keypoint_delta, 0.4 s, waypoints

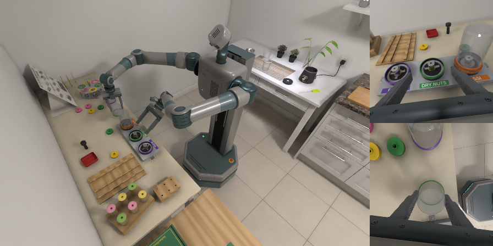R -517 990 1095, 0 100 0, 93 0 36, 73. L -285 968 881, -64 57 -52, -63 0 78, 110. Base. Camera 1048, 0 72 69, 100 0 0

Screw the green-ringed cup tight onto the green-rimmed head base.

R510440490513500495487500505 L501500499503500500494500504 B500500500
